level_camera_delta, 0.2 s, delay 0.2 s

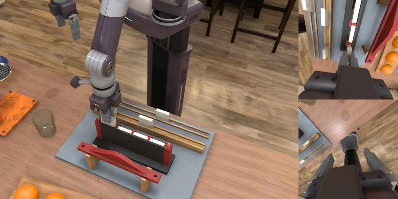R -285 634 922, 0 100 0, -66 0 76, 94. L -120 737 599, 0 100 0, -41 0 -91, 11. Base. Camera 892, 1 74 67, 100 -1 0

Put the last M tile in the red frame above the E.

R500500500500500500500 L500520500500500500489 B500500500
